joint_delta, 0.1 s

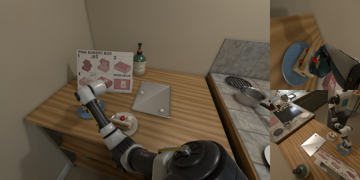R joints 35 0 91 6 -78 -44, 632 -233 921, 29 -33 -90, 80 61 3, 9, tips 17 28 106, 18 60 108, 6 43 69, -10 40 62, -21 40 56. Torso joints 335. Base. Head -45 37. Camera 76 -64 1446, 54 -56 -63, -70 -71 3

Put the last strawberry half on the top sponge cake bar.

R500501500501500500498t500501500i500498499m500500501r500500500l500500500 B500500500 E500500
